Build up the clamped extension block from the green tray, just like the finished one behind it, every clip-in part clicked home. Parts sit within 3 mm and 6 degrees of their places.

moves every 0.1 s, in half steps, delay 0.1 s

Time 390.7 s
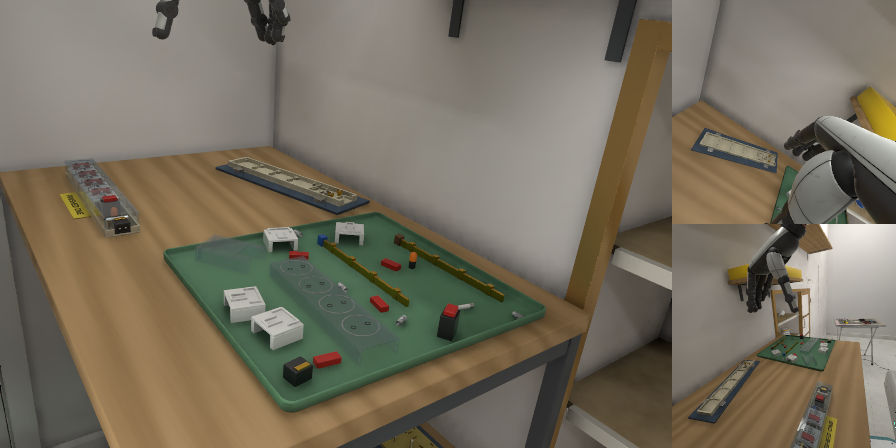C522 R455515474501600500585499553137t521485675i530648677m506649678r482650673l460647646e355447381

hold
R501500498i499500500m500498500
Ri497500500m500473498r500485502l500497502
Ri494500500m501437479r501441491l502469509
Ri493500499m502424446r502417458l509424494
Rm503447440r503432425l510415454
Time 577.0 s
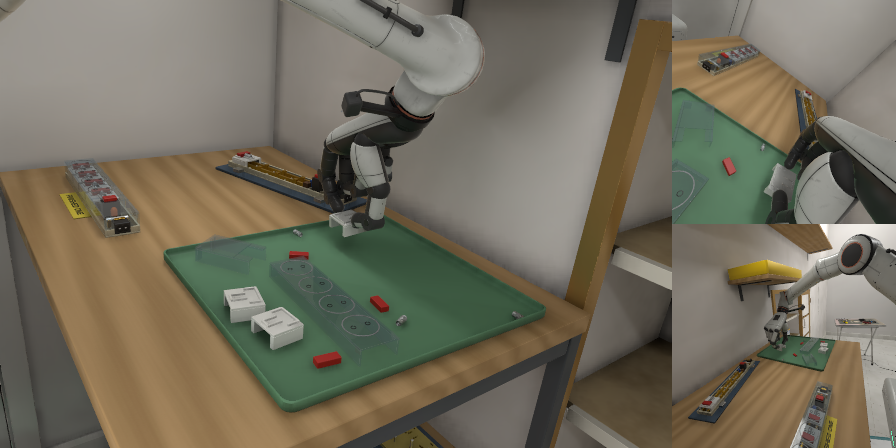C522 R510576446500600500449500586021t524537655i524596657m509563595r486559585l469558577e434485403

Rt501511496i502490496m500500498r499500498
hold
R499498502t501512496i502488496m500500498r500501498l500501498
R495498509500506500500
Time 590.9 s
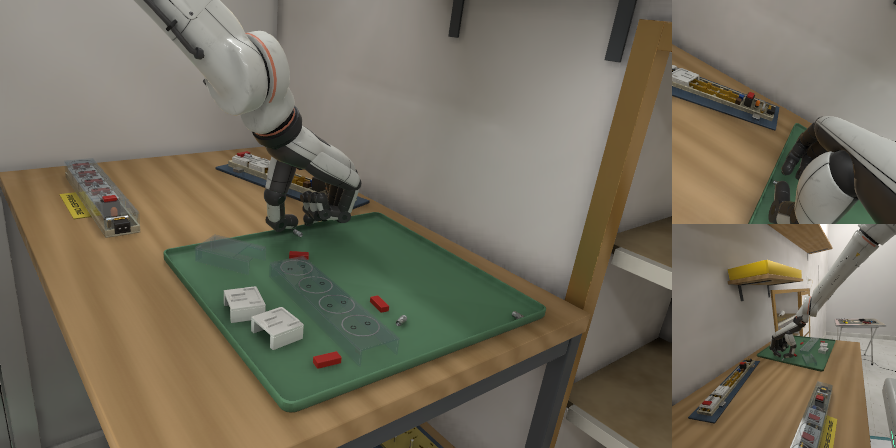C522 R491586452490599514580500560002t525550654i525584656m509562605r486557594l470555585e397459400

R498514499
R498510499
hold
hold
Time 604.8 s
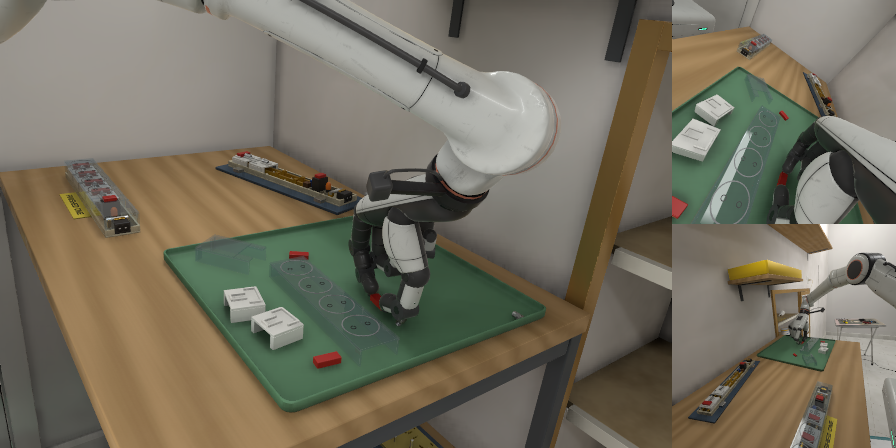C522 R520586403500600500459500591009t524544654i525587657m509561595r486558585l470557577e440492385

R497470501
R498466499m500501497r500501497l500501497
R498466499
R497476501m500502498r499502498l500501498
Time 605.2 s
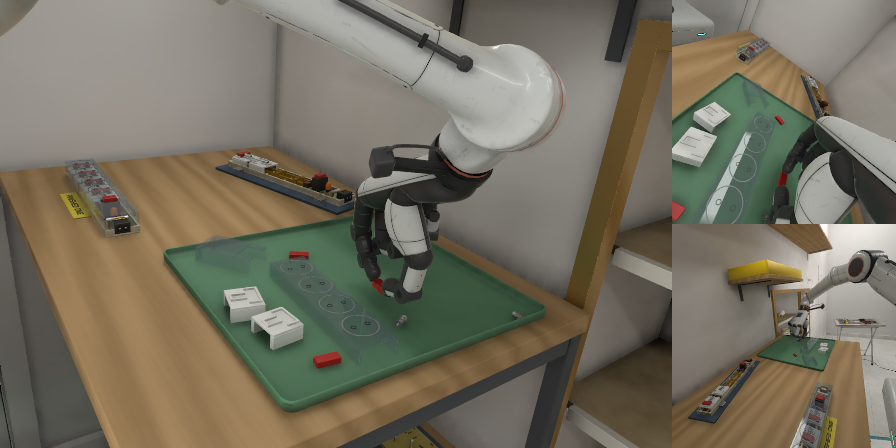C522 R520580403500600500459500591010t524544654i525587657m509562591r486559581l469559573e439490385

R497488501
hold
Rr500502499
hold
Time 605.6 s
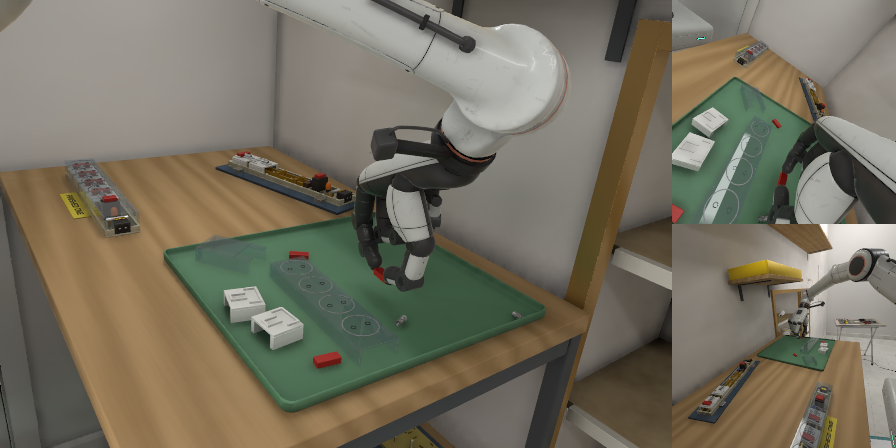C522 R520578403500600500459500591010t524544654i525587657m509564589r486560580l469559572e439490385

R496498507500502500500
R491498516500506500500
R481496537500510500500
R471494562499516497500
R460494588499522497500
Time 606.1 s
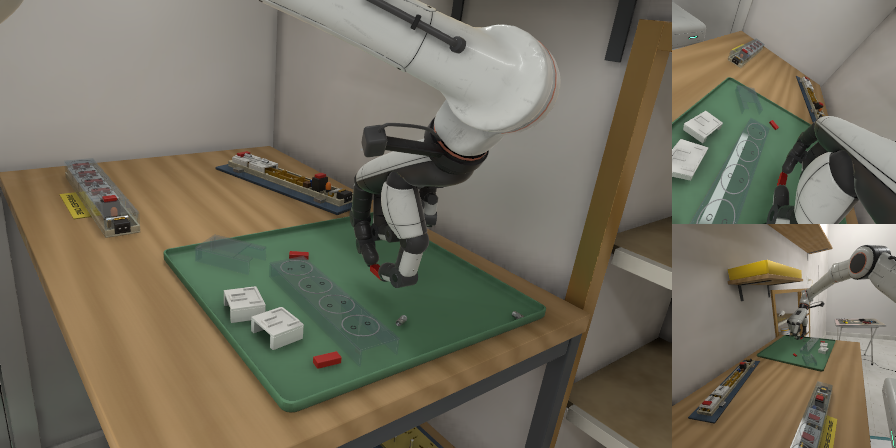C522 R517578409500600500464500593010t524544654i525587657m509564589r486561579l469559572e434484388

R452492606499528497500
R446492617499530497500
R445492618500530496500
R446492621500532496500
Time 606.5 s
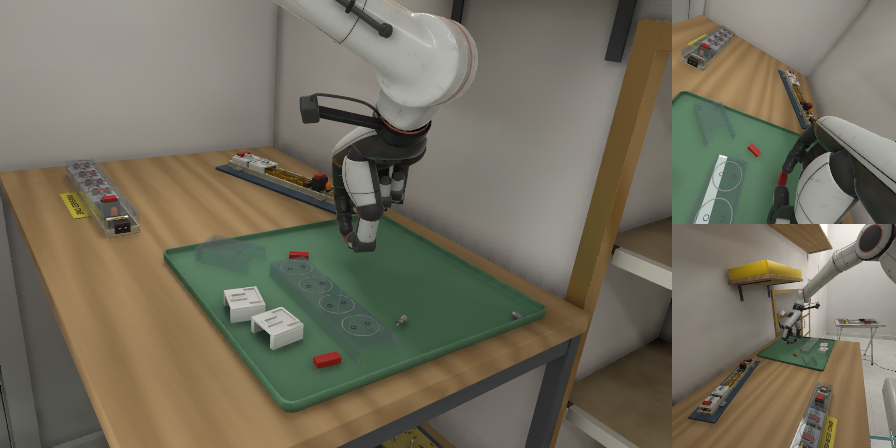C522 R508577432501600498484502599010t524544654i525587657m509564589r486561579l469559572e421472397

R446492621500532496500
R445492618500532496500
R445494618500532496500
R444494620500532496500
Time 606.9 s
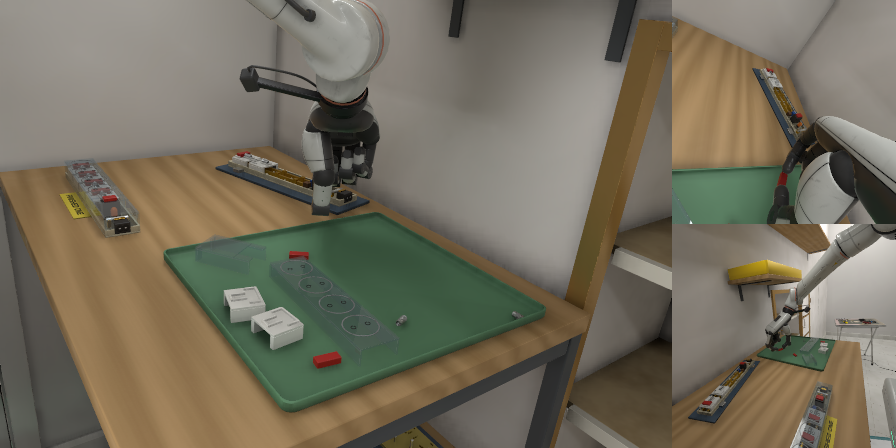C522 R496576458502600496509504600010t524544654i525587657m509564589r486561579l469559572e407464404

R446494621500530496500
R446492617501530494500
R448494613501530494500
R452494606502528497500
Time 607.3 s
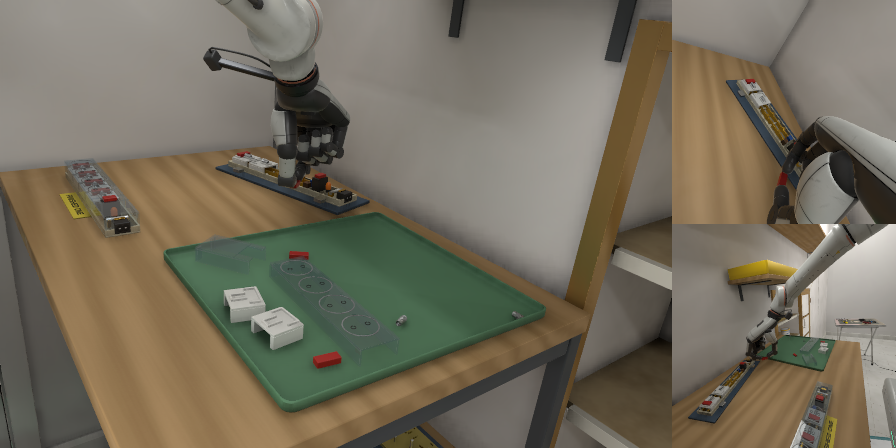C522 R485576483503600494532505595010t524544654i525587657m509564589r486561579l469559572e398461411

R458494596502524497500
R461494586500522496500
R462494582499520497500
R463496583501520498500
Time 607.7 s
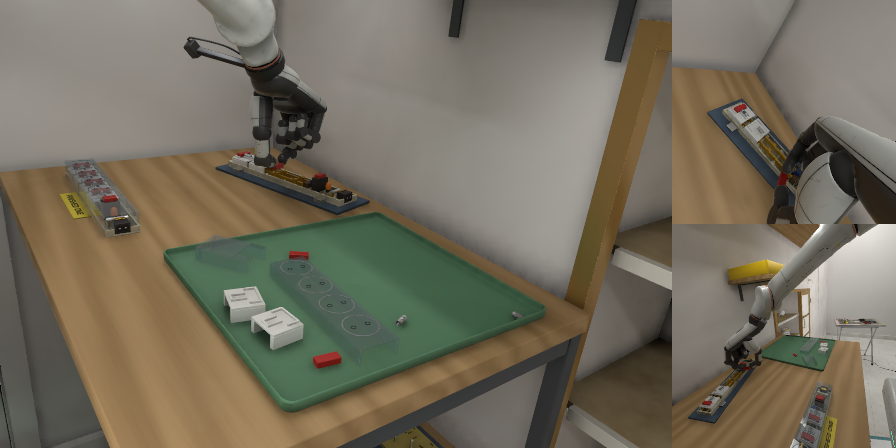C522 R476575503503600493549505587010t524544654i525587657m509564589r486561579l469559572e394462417

R464496581501520498500
R465498577499520497500
R466502575499520497500
R474504561501516498500
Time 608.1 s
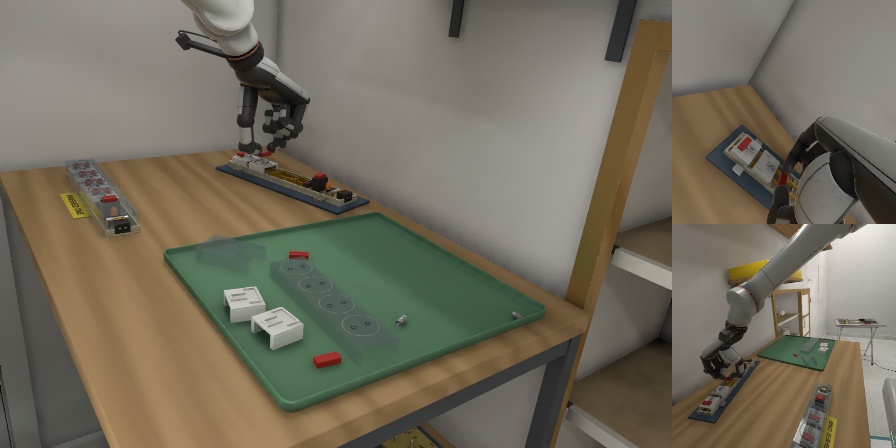C522 R469575521503600492562505579010t524544654i525587657m509564589r486561579l469559572e393465426

R483506537501510498500
R493506512
R500506500
R503504495
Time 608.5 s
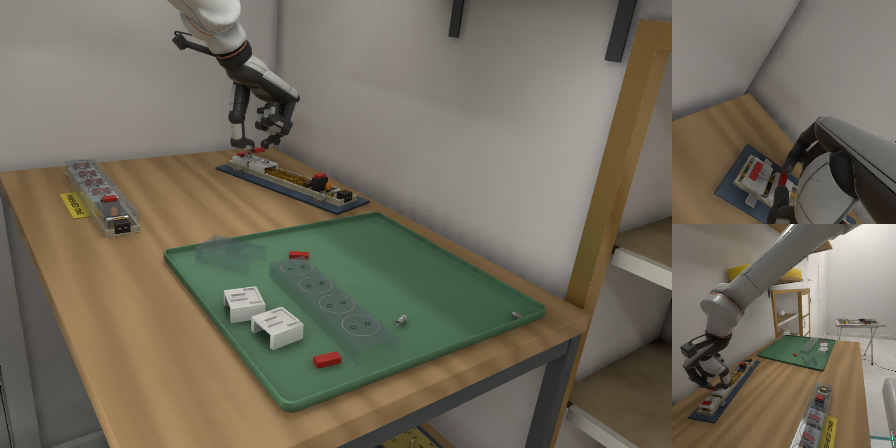C522 R466576528503600491567505574010t524544654i525587657m509564589r486561579l469559572e393466429

hold
hold
hold
hold
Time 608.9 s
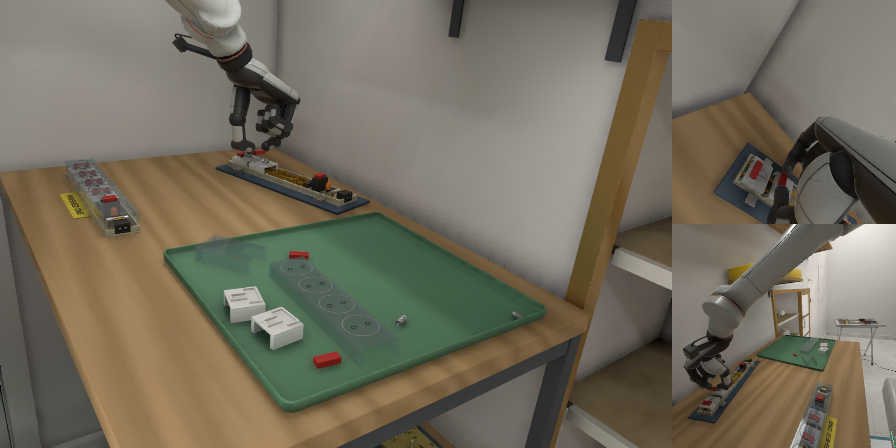C522 R466577528503600492566505575010t524544654i525587657m509564589r486561579l469559572e393466429

hold
R500498496
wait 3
R501498498498504503500
R499498497497506510500
